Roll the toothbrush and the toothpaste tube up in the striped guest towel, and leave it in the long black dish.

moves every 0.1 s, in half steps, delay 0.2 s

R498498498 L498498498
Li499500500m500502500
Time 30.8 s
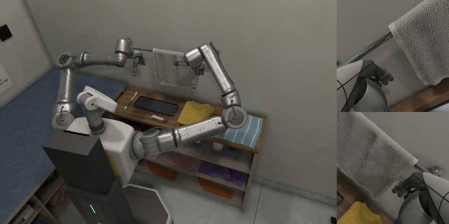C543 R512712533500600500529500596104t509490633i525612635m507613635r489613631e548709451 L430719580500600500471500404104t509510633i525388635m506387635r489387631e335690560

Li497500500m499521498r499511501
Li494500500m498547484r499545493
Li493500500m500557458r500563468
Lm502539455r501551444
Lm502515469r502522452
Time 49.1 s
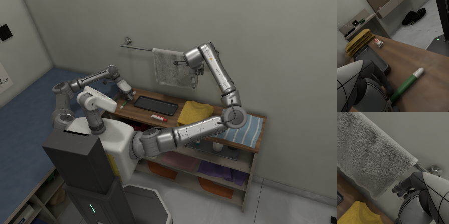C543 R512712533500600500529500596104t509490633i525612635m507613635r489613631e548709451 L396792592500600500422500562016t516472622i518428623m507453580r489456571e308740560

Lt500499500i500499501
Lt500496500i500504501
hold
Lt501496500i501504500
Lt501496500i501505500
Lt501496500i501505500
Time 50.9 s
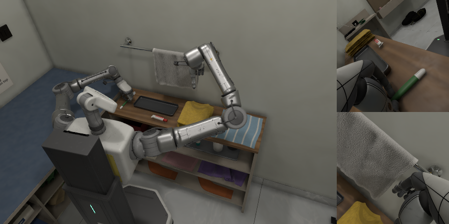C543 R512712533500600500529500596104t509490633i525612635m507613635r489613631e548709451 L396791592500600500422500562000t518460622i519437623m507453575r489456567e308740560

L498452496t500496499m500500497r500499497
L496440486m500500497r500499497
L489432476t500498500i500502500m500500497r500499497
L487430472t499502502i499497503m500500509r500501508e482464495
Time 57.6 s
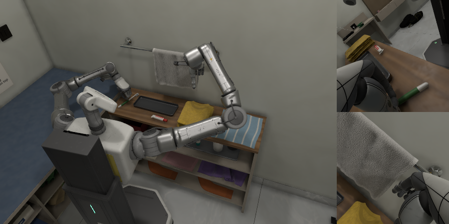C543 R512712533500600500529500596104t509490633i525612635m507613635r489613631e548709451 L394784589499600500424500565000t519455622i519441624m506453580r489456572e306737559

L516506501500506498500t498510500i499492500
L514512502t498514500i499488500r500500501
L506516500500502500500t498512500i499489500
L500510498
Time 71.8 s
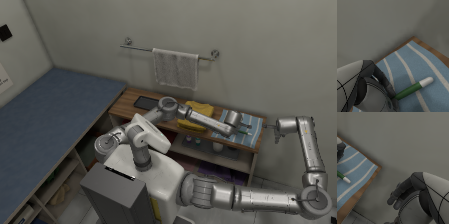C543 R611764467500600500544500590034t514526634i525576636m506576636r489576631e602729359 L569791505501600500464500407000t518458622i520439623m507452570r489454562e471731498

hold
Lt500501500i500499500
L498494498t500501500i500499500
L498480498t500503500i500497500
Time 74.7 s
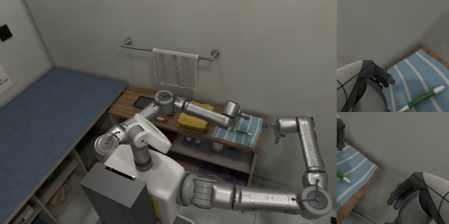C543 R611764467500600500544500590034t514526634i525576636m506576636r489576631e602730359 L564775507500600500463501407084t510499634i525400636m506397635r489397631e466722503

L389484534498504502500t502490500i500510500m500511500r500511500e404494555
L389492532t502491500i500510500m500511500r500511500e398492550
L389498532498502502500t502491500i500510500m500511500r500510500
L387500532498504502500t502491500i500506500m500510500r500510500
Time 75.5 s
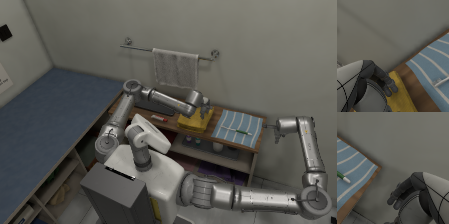C543 R611764467500600500544500590034t514526634i525576636m506576636r489576631e602730359 L521766521501600500458501409036t514476634i525423636m506423635r489423632e423718524

L389498532t500499500i500500499m500501500
L387500534500502502500t500497500i500502500m500501500
L387500532500502502500t500501500i500498500
L389502532500504500500e383488472
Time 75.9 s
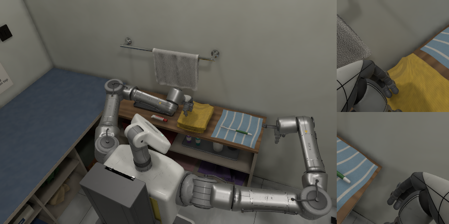C543 R611764467500600500544500590034t514526634i525576636m506576636r489576631e602730359 L497766528501600500456500410030t515472634i525427635m506425635r489425632e397717526

L391508532t500501500e383488464
L393516532498504502500
L405536531498504502500
L419552529500502500500
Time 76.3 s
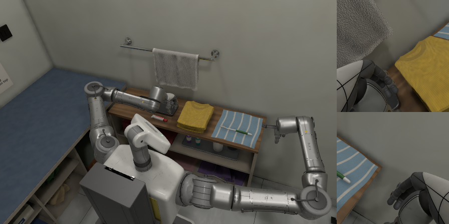C543 R611764467500600500544500590034t514526634i525576636m506576636r489576631e602730359 L473767535501600501454501411032t515473634i525425635m506425635r489425632e371715520

L443552520500502500500
L464540513
L482522507
L494506500
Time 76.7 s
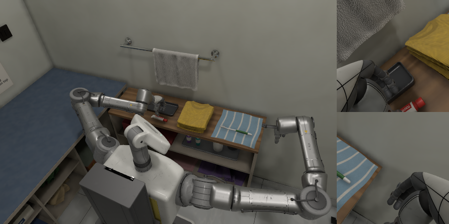C543 R611764467500600500544500590034t514526634i525576636m506576636r489576631e602730359 L455778542500600500451500413032t515473634i525425635m506425635r489425632e353719512

hold
hold
L504506492
L506514486
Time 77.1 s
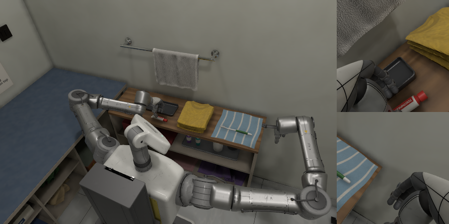C543 R611764467500600500544500590034t514526634i525576636m506576636r489576631e602730359 L454780542500600500451500413032t515473634i525425635m506425635r489425632e352719511

L504524488
L500530494
L498530498
L498526500
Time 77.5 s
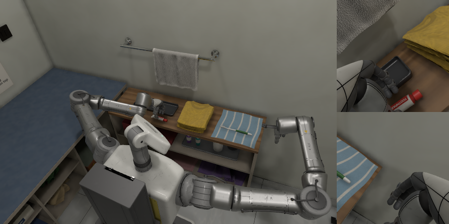C543 R611764467500600500544500590034t514526634i525576636m506576636r489576631e602730359 L455784540500600500451500413032t515473634i525425635m506425635r489425632e353723512

hold
L498506500m500497501
hold
hold
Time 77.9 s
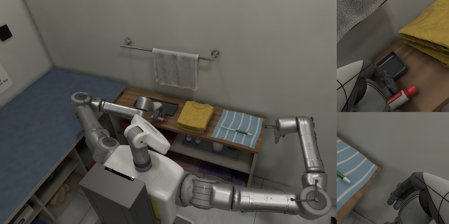C543 R611764467500600500544500590034t514526634i525576636m506576636r489576631e602730359 L455788540500600500451500413031t515473634i525425635m506427635r489425632e353725512

hold
Lt500499500m500501500r500502500
Lt501495500i500504500m500505500r500506500
Lt501492500i500507500
Lt501496500i500509500m500505500r500506500
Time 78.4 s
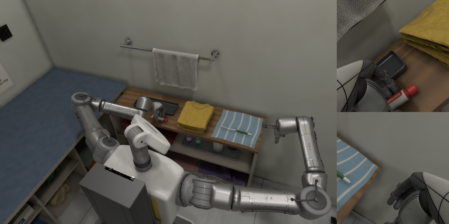C543 R611764467500600500544500590034t514526634i525576636m506576636r489576631e602730359 L455788540500600500451500413029t515472634i525426635m506427635r489427632e353725512

Lt500497500i500504500m500505500r500505500
Lt500501500i500499500m500501500r500504500
Lt500495499i500500499
Lt501491498i499504499m500501499r500502499
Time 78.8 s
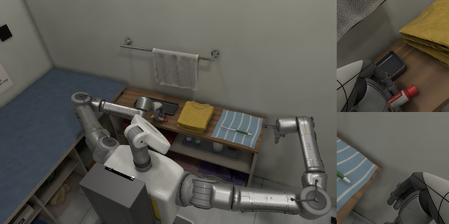C543 R611764467500600500544500590034t514526634i525576636m506576636r489576631e602730359 L455788540500600500451500413020t515468634i525432635m506432636r489433632e353725512

Lt501489497i499506499r500503499
L500492498t500491498m500502499
L500484498t500490497i499507498m500503499
L498474500t500490497
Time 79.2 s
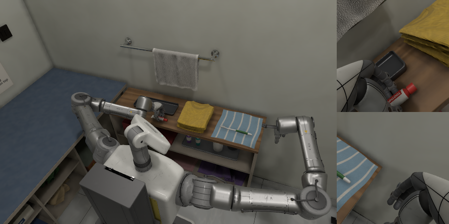C543 R611764467500600500544500590034t514526634i525576636m506576636r489576631e602730359 L455788540500600500451500413018t516466634i525432635m506432635r489435631e353725512

L498466500t500490497e502476500
L500466498t500490497i500507498
L498472498t500491497
L498484498t500491497
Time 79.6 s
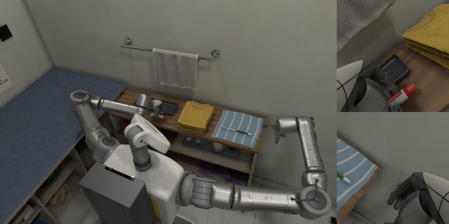C543 R611764467500600500544500590034t514526634i525576636m506576636r489576631e602730359 L455782540500600500451500413016t516466634i524433635m506433635r489435631e353722512

Lt500490497
Lt500490498
Lt500490498
L500496498t500490498
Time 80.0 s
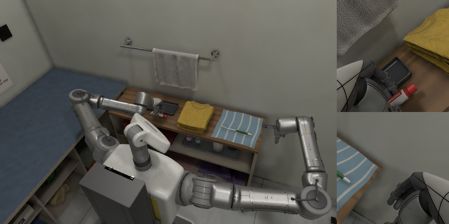C543 R611764467500600500544500590034t514526634i525576636m506576636r489576631e602729359 L455780540500600500451500413016t516466634i525433635m506433635r489435631e353719512

L506482496t500490497
L516464491t500490497
L536444485t500490497
L555432480t500490497
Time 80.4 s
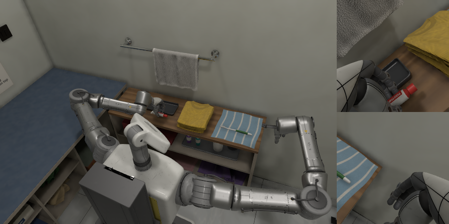C543 R611764467500600500544500590034t514526634i525576636m506576636r489576631e602729359 L456777540500600500451500413016t516466634i525433635m506433635r489435631e353719512

L577442477t500490497e579478535
L595460477t500490497e599488541
L605478476t500490497e611500540
L605490478t500490497e615506534
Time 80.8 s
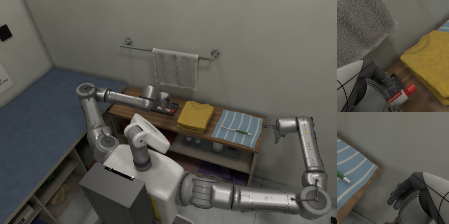C543 R611764467500600500544500590034t514526634i525576636m506576636r489576631e602730359 L470766536500600500452500413016t516466634i525433635m506433635r489435631e364714517

L605496478t500490497e617508526
L605498478t499490497e615508518
L607498478t499490497e614508510
L607498478t499490497e616508502
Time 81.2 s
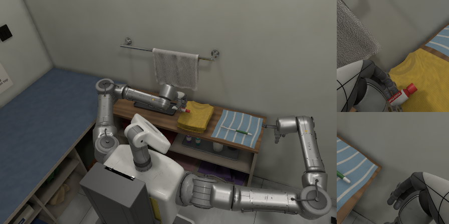C543 R611764467500600500544500590034t514526634i525576636m506576636r489576631e602730359 L493764531499600500452499413016t516466634i525433635m506433635r489435631e389714524

L605498478t499490497e614504494
L605498480502498498500t499490497
L605498480t499490497
L605498480t499490497
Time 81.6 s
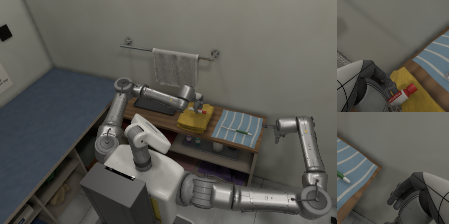C543 R611764467500600500544500590034t514526634i525576636m506576636r489576631e602730359 L517764527499600500452499412016t516466634i525433635m506433635r489435631e414715525

L605498480t499490497
L605498480t499490497e603502460
L605504478t499490497m500501500e599504455
L603510478t499490497e600510447
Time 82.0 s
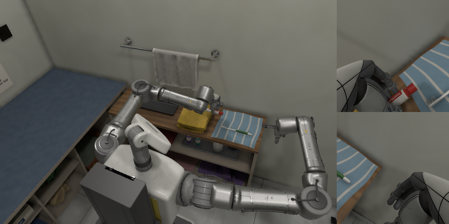C543 R611764467500600500544500590034t514526634i525576636m506576636r489576631e602730359 L541764522499600500452499412016t516466634i525433635m506433635r489435631e438716519

L599526481t499490497e594524443
L589542481t499490497e586532441
L567560482t499490497e566540450
Re500510508 L546572486t499491497e549548460
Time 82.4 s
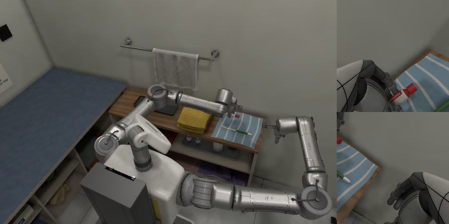C543 R611764467500600500544500590034t514526634i525576636m506576636r489576631e602730359 L563768517499600500452499412016t516466634i525433635m506433635r489435631e459717508

L526566493t499491497
L512552496t499490497
L502540500t499490497
L498532500500498498500t499490497
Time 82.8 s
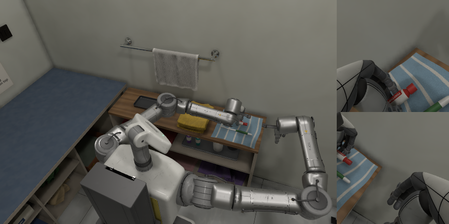C543 R611764467500600500544500590034t514526634i525576636m506576636r489576631e602730359 L573782514499600500452500412017t516466634i525433635m506433635r489435631e470726499

L496518500t499490497
Lt499490498
L498496500t499491498
Lt499490497
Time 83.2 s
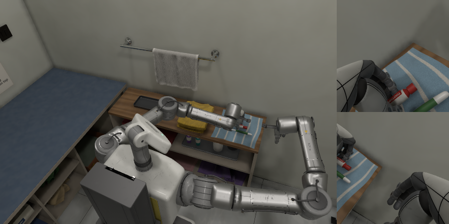C543 R611764467500600500544500590034t514526634i525576636m506576636r489576631e602730359 L573788514500600500453500412017t516466634i525433635m506433635r489435631e471731498

Lt499493498i499505499
Lt500498500i500502500m500501500r500501500
R498496500 L496496500t500501500i500499500m500499500r500499500
hold
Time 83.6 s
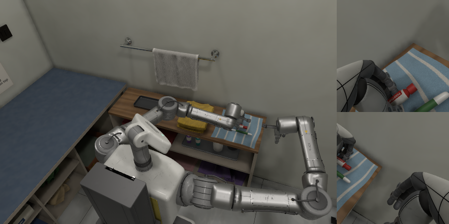C543 R611764467500600500544500590034t514526634i525576636m506576636r489576631e602730359 L574788514500600500453500412017t516466634i525433635m506433635r489435631e471731498

R496496498 L498494500i500499500m500498500r500499500
L498480498t500501500i500499500r500499500
R496500500 L492468496t500503500i500497500m500497500r500497500
R488506506 L466466489t499507500i500493500m500493500r500492500
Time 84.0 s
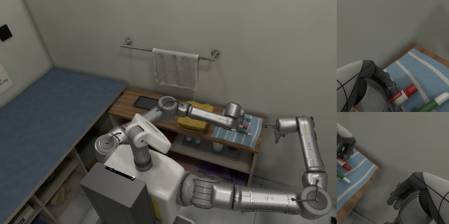C543 R611764467500600500544500590034t514526634i525576636m506576636r489576631e602730359 L574787515500600500453500412020t516468634i525431636m506432635r489434632e471730498

R474514515e504510510 L437474482t499505500i500494500r500491500e453480542
R457526525e503520528 L415486477500498500500
R443534532e503532540 L403498473
R435542538e502542550 L403504471498498502500
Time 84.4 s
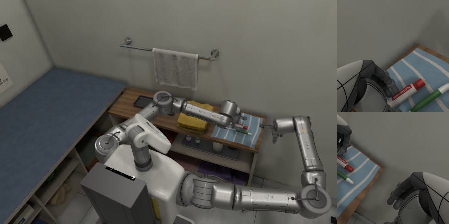C543 R608767469500600500544500590034t514526634i525576636m506576636r489576631e602731360 L565781512501600501453501412033t515474634i525425635m506425635r489425632e465726504

R431546542 L411508473498498502500
R433544540502502500500 L431504478498498502500
R439540536 L451504486498498502500
R453530528 L474500493
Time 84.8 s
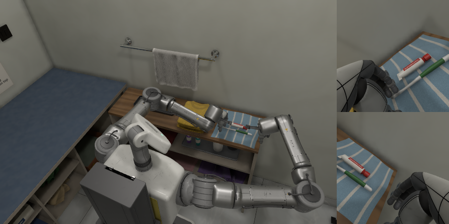C543 R592778479500600500545500589034t514526634i525576636m506576636r489576631e602740373 L544782506501600501455501411033t515474634i525425635m506424635r489424632e448726515

R467518519 L490500496
R482508507
hold
hold
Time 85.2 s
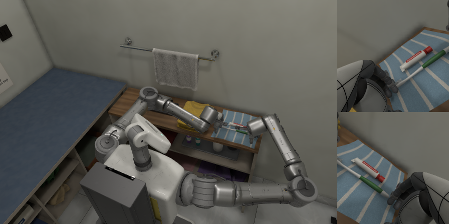C543 R585783483500600500545500589034t514526634i525576636m506576636r489576631e602744378 L541783505500600500455500411033t515474634i525425635m506424635r489424632e446726516

R498498500
R498500500 L498500498
R498510498498498500500 L496510494500498500500
R496520496498496500500 L494520490
R496524498 L494524492498498500500
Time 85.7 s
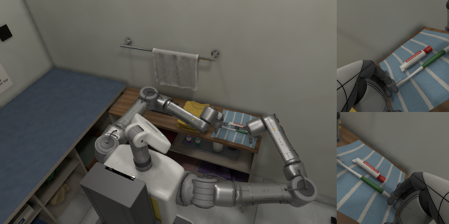C543 R585783483500600500545500589034t514526634i525576636m506576636r489576631e602745379 L541783505500600500455500411033t515474634i525424635m506424635r489424632e446726516

R498522498 L496522496
R498512500 L498514498500500500500
hold
R498502498m500501500
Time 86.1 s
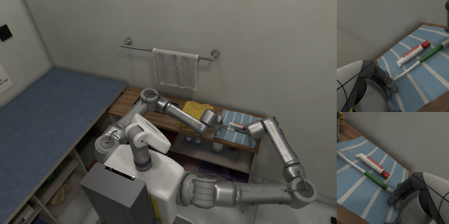C543 R585788483500600499543501590034t514526634i525576636m506576636r489576631e601747378 L540788504500600499457499410033t515474634i525424635m506424635r489424632e446730516

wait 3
Ri500500499 L498502500
R498504498
Rm500501500 L498504498
Li499499500
Ri500500501
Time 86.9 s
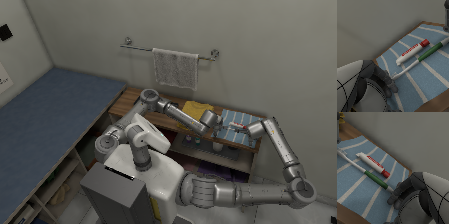C543 R585788483500600500543500590034t514526634i525575635m506576635r489576631e601747378 L541788504500600500456500410033t515474634i525425635m506425635r489424632e447730516

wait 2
Rt500502500i500499500m500499500r500498500 Lt500499500i501500500m500501500r500503500
Rt501505500i500495500m500495500r500495500 Lt501495500i501504500m500504500r500506500
Rr500495500
Rt501505500i500495500m500495500r500495500 Li500504500m500504500r500506500
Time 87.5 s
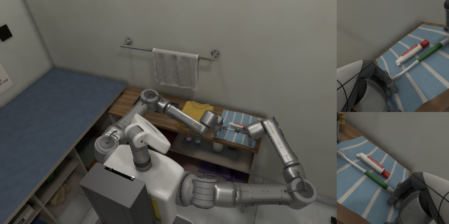C543 R585788483500600500543500590032t515527634i525575635m506575635r489575631e601747378 L541788504500600500456500410033t515474634i525425635m506425635r489425632e447730516

Rt501504500i500495500m500495500r500495500 Lt501496500i500504500m500504500r500506500
Rt501504500i500495500m500495500r500495500 Li500504500m500504500r500506500
Rt501504500i500494500m500495500r500495500 Lt501496500i500504500m500504500r500506500
Rt501504500i500494500m500495500r500495500 Lt501495500i500504500m500504500r500506500
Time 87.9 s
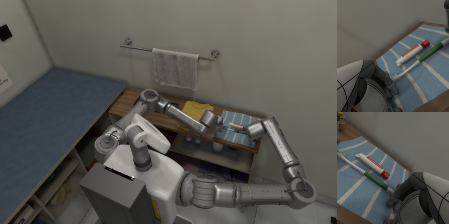C543 R585788483500600500543500590020t516532634i525568636m506568635r489568631e601747378 L541788504500600500456500410023t515469634i525430635m506431635r489433632e447730516

Rt501504500i500494500m500495500r500495500 Li500504500m500504500r500506500
Rt501504500i500494500m500495500r500495500 Lt501494500i500504500m500504500r500506499
Rt501504500i500494500m500495500r500495500 Lt501494500i500504500m500504500r500506499
Rt501504500i500494500m500495500r500495500 Lt501493499i500504500m500504500r500506500
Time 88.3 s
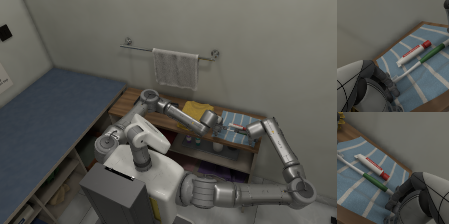C543 R585788483500600500543500590009t516537634i525561636m506562635r489562631e601747378 L541788503500600499456499410016t516467635i525435635m506436635r489441632e447730516

Rt501504500i500494499m500495500r500494500 L498504502t501492499i500505500m500505500
Rt501505500i500494499m500495500r500494500 L498502502t501493499i500505500m500505500r500503500
Rt501505500m500495500 Lt501495500i500505500m500505500
Rt501507498i498496499m500498499 L498504500t501495500i500505500m500505500
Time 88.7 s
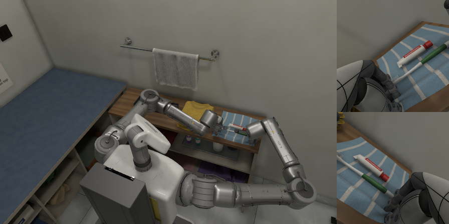C543 R585788483500600500543500590000t517541635i526555636m506556635r489555632e601747378 L541788504500600499456499410004t517461634i525440635m506441635r489448632e447730516

Rt502522492i496488495m500494497 Lt501495500i499505500m500505500
Rt504534484i494480491m499490495r500499500 L498504498t501493500i499506499m500505500
Rt505538481i494477489m499488494 Lt501491497m500503498
Rt505538481 Lt503476491i497514495m499508496
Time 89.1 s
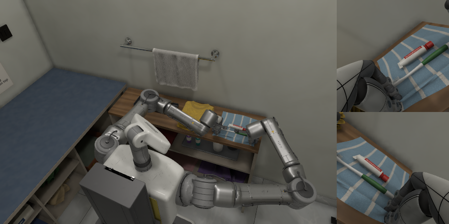C543 R585788483500600500543500590000t517542635i526554636m507554636r489552632e601747378 L541788504500600500456500410000t517459636i525445636m507446636r489449631e447730516

Rt505538480 L498504500t505463482i494521490m499513493
Rt505538480i494478489 Lt506459479i493522489m499514493
Rt505538481 Lt505460479
Rt505538481 Lt505460479
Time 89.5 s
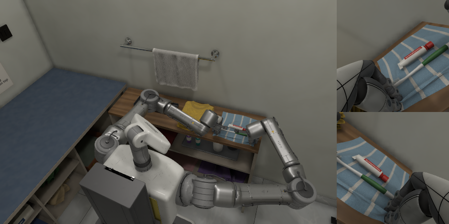C543 R585788483500600500543500590000t517542635i525554636m508554635r489551632e601747378 L541788504500600499456499410000t517457635i526446636m508446636r489449631e447730516

Rt505538481 Lt505461480
Rt505538481 Lt505462480
Rt505538481 Lt505462480m502509495
Rt505538481 Lt505462480
Rt505538481 Lt505462480
Rt505538481 Lt505462480
Rt505538481 Lt505462480
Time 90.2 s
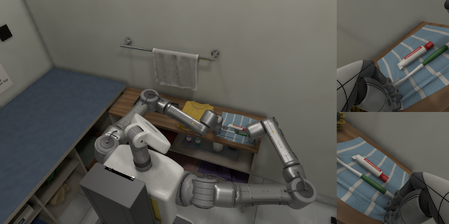C543 R585788483500600500543500590000t517542635i526554636m508554636r489551632e601747378 L541788504500600499456499410000t518455635i527445636m504449635r489449631e447730516

Rt505538481 Lt505462480
Rt505538481 Lt505462480
R498502496t505538481 L496498498t505462480
R498496492t505538481 L492492496t505463480
R498488488t505538481 L490486494t505463480
R498482486t505538481 L490482494t505463480
R498484488t505538481 L492484496502500500500t505463480
Rt505538481 L494492498t505463480
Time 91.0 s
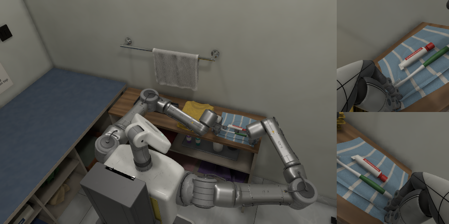C543 R585787482500600499543501590000t517543635i526554636m508554636r489551632e602746377 L540787503500600499456499410000t518454635i527445636m504449635r489449631e446730516

R502496498500502500500t505538481 Lt505463480
Rt505538481 Lt505463480
Rt505538481 Lt505464481
Rt505538481 Lt505464481
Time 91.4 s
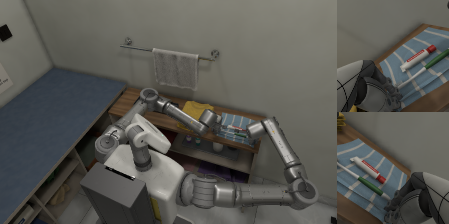C543 R584786481499600500544501590000t517543635i526554636m508554636r489551632e602745376 L539785502500600500456500410000t518454634i527445636m504449635r489449631e446729516

Rt505538481 Lt505464481
R502498498t505538481 Lt505464481
Rt505538481 Lt505464481
Rt505538480m497488493 Lt505464481
Rt505538480 Lt505464481
R498496490t505537481m500488494 L492498494t505464481
R489494474t505536481m503492496 L483496479t505465481
R483492457t505536481 L475494461t504465481
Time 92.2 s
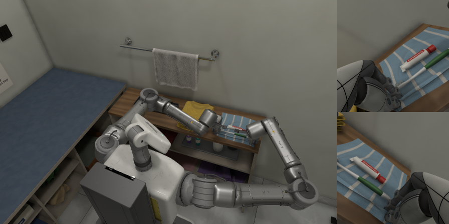C543 R584786481499600500544501590000t518545634i526555636m503550633r489549631e602745376 L539785502500600500456500410000t518453634i527444636m504449635r489449631e446729516

R476492441t505536481 L468494445t504465481
R476488443500500498500t505535481i492476488 L468490447t504465481e506494498
R485478461500500498500t505536481 L477480467t504465481
R498472488t505536481 L492474496t504465481
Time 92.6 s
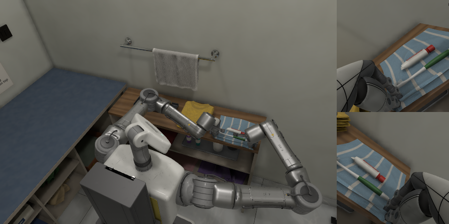C543 R581785473500600500544500590000t518545634i527556636m508552634r489551632e602742369 L535784494500600500456500410000t518452634i528443636m504449635r489449631e446729516

R513468522t505535481 L507470526t504465481
R523470543t505535481 L516472547t504465481
R528480553t505536481 L520482557t504465481
R534486561t505539480 L522492559t504465481
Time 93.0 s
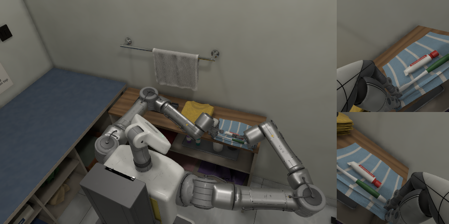C543 R580780470500600500544500590000t518545634i527555636m508552634r489551632e602739367 L534780492500600500456500410000t518452634i527443636m504449635r489449631e446726516

R538496567t506541480 L524506559t504465481
R532514557t506542479i493481490 L520518553t504465481e502506502
R526526545t506544479e499514522 L513528542t504465481e500512500
R517534531t506544479e495530518 L507532528t504465481e500518498
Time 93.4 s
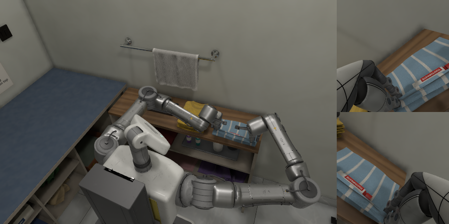C543 R585778480499600499544501590000t516538636i525550634m507548633r489551632e602741377 L540778503500600500456500410000t518452634i528443637m504449635r489449631e446725516

R511536522t506544479 L499536516t504465481
R506532514t506545479 L496528508t504465481
R510524510t506545479 L498516506t504465481
Rt506545479 Lt504465481
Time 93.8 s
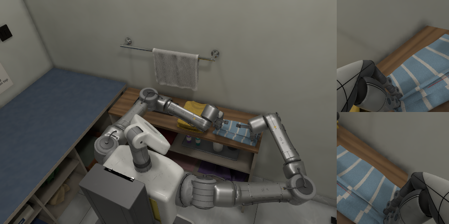C543 R587783486500600499544501590000t516537636i525550634m507546632r489551632e602745382 L542784509500600500456500410000t518452634i528443636m504449635r489449631e446729516

Rt506545479 Lt504465481
Rt506545479 Lt504465481
Rt506545479 Lt504465481
Rt506545479 Lt504465481
